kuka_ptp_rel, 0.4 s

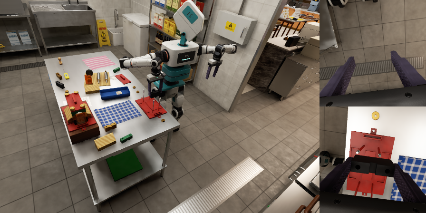R joints 119 96 -97 123 -79 106 30, 307 -420 207, 4 4 -100, -1 -100 -4, 88. L joints 108 36 -81 112 111 -102 80, 372 125 263, 0 0 -100, -1 100 0, 80. Torso joints 395. Base. Camera 1237 -1081 1005, -61 48 -63, 54 83 10

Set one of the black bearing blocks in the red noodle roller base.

R: PTP_REL {A1 -0.46, A2 -1.28, A3 -0.22, A4 -0.06, A5 0.08, A6 -0.86, A7 1.08}
R: GRIP(77.6)
L: PTP_REL {A1 -0.05, A2 0.08, A3 -0.01, A4 -0.03, A5 -0.03, A6 0.01, A7 -0.11}
